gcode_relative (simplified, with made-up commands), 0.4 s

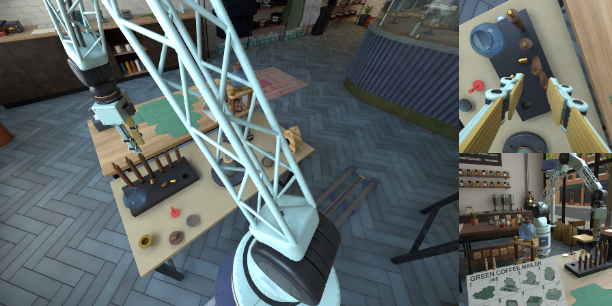R 737 170 1020, 0 -1 -100, 85 -53 0, 44. Base. Camera 43 163 1581, 53 -40 -75, -60 -80 0

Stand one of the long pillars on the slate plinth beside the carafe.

G91 G1 X6.6 Y11.7 Z-2.5 A0.0 B0.0 C1.4 S44.2
